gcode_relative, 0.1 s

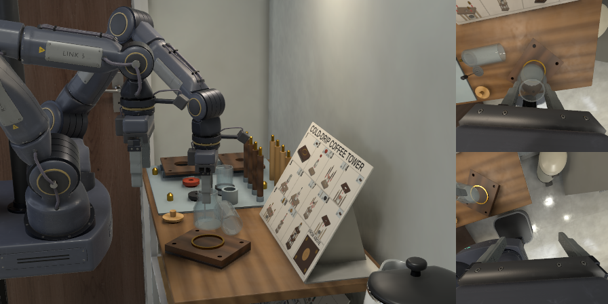R 241 -336 293, 0 0 -100, -20 -98 0, 110. L 410 -117 151, 0 0 -100, -25 -97 0, 49. Base. Camera 172 -1631 712, 18 94 -28, 98 -19 -1

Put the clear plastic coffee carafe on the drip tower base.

T2 G91 G1 X-0.1 Y-0.8 Z-9.0 A0.0 B0.0 C0.0 S38.4
